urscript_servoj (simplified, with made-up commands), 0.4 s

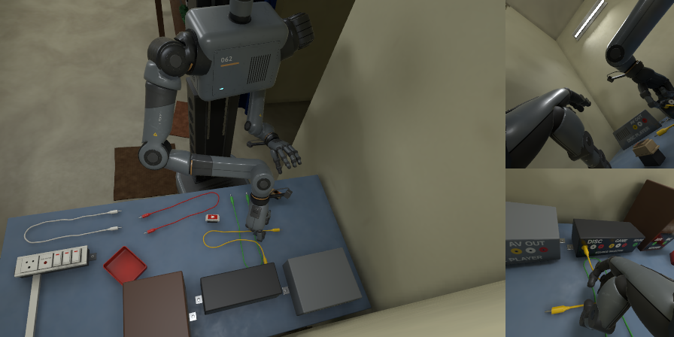R joints 26 28 -62 102 6 -87 125, 519 -42 54, 10 35 -93, 64 -74 -21, 11, tips 17 27 108, 26 66 109, 6 44 75, -13 40 67. L joints -48 12 -37 109 19 51 -32, 336 133 98, 94 0 -35, -35 0 -94, 96, tips 17 13 122, 29 -106 123, 6 -107 125, -18 -107 121. Torso joints 723. Base. Camera 791 -381 1049, -44 34 -83, 41 90 15
right: servoj([0.4584, 0.4973, -1.0786, 1.7859, 0.1132, -1.5137, 2.1798])
right: rq_move(225)
right: set_thumb([0.017, 0.027, 0.108])
right: set_index([0.026, 0.066, 0.109])
right: set_middle([0.006, 0.044, 0.075])
right: set_ring([-0.013, 0.040, 0.067])
left: servoj([-0.8451, 0.2086, -0.6400, 1.9072, 0.3358, 0.8958, -0.5616])
left: rq_move(0)
left: set_thumb([0.017, 0.013, 0.122])
left: set_index([0.029, -0.106, 0.123])
left: set_middle([0.006, -0.107, 0.125])
left: set_ring([-0.018, -0.107, 0.121])
set_torso([0.723])
set_base([0.000, 0.000, 0.0000])

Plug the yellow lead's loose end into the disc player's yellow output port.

right: servoj([0.4648, 0.5695, -1.1493, 1.7897, 0.0695, -1.3421, 2.0937])
right: rq_move(226)
right: set_thumb([0.018, 0.027, 0.108])
right: set_index([0.025, 0.066, 0.109])
left: set_index([0.029, -0.106, 0.124])
set_base([0.000, 0.000, 0.0002])
